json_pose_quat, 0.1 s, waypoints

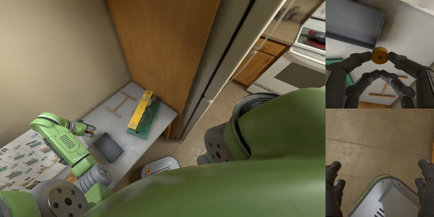R -172 -260 566, -40 -25 -88, -64 76 8, 126, tips 18 -74 147, 18 74 147, -18 74 147, -18 -74 147. L 456 325 997, 17 -16 -97, 69 72 0, 23, tips 19 19 146, 18 -20 146, -18 -5 147, -18 6 147. Base. Head -20 60. Camera 93 -22 1661, 47 -17 -87, -34 -94 0
{"right": {"position": [-0.172, -0.260, 0.566], "rotation": [0.240, 0.343, -0.907, 0.047], "gripper": 0.126, "thumb": [0.018, -0.074, 0.147], "index": [0.018, 0.074, 0.147], "middle": [-0.018, 0.074, 0.147], "ring": [-0.018, -0.074, 0.147]}, "left": {"position": [0.456, 0.325, 0.997], "rotation": [0.110, 0.370, 0.921, -0.044], "gripper": 0.023, "thumb": [0.019, 0.019, 0.146], "index": [0.018, -0.020, 0.146], "middle": [-0.018, -0.005, 0.147], "ring": [-0.018, 0.006, 0.147]}, "base": [0.000, 0.000, 0.000], "head": [-0.348, 1.048]}

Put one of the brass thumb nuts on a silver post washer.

{"right": {"position": [-0.172, -0.259, 0.566], "rotation": [0.235, 0.342, -0.909, 0.048]}, "left": {"position": [0.467, 0.261, 1.017], "rotation": [0.120, 0.193, 0.974, -0.023], "gripper": 0.009, "thumb": [0.019, 0.009, 0.142], "index": [0.019, -0.004, 0.140], "middle": [-0.018, 0.012, 0.138], "ring": [-0.018, -0.011, 0.138]}, "head": [-0.341, 1.042]}
